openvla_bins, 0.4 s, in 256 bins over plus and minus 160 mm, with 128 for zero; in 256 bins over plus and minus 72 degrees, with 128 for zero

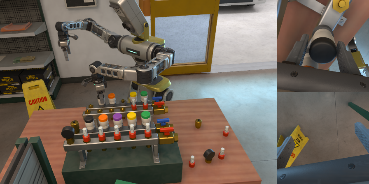R -498 -258 1669, 5 84 54, 13 53 -84, 110. L -222 41 1404, 5 84 54, -31 -50 81, 50. Base. Camera 1759, -5 -84 -54

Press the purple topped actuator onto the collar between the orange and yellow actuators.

128 128 128 128 128 128 255 136 87 94 129 134 130 128 128 128 128
